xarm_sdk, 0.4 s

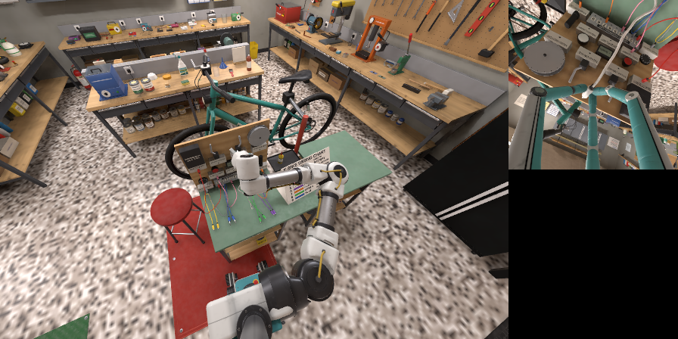R 580 -109 512, 76 0 -65, -1 100 -1, 5, tips 0 -19 198, 3 2 200, -5 1 200. Base. Camera 11 -30 1163, 57 -17 -80, -30 -95 -1
arm.set_servo_cartesian([580.1, -109.3, 512.5, -179.5, 49.7, -179.0])
arm.set_gripper_position(26)
arm.move_thumb(0.0, -19.0, 198.4)
arm.move_index(3.0, 1.6, 199.7)
arm.move_middle(-4.7, 1.4, 199.8)
base.move(0.0, 0.0, 0.0)

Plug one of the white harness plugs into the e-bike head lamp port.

arm.set_servo_cartesian([576.4, -106.8, 537.2, -179.4, 51.3, -178.9])
arm.set_gripper_position(74)
arm.move_thumb(0.0, -7.5, 195.1)
arm.move_index(-15.2, -8.3, 190.6)
arm.move_middle(14.5, -8.6, 190.8)
